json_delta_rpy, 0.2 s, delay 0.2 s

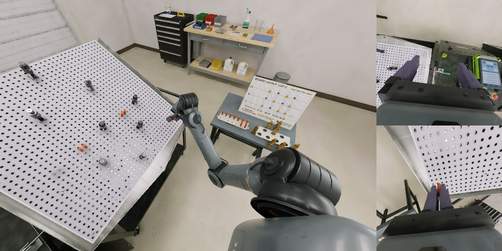R 500 -444 1063, 46 -12 -88, 89 0 46, 10. L 384 261 1338, 0 0 -100, 0 100 0, 94. Base. Head -60 52. Camera 198 -65 1611, 31 -53 -79, -86 -51 0

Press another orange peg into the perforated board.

{"right": {"position": {"x": 23.4, "y": 52.8, "z": 7.8}, "rotation": {"roll": 2.3, "pitch": -1.5, "yaw": 0.8}, "grip": 0.00}}
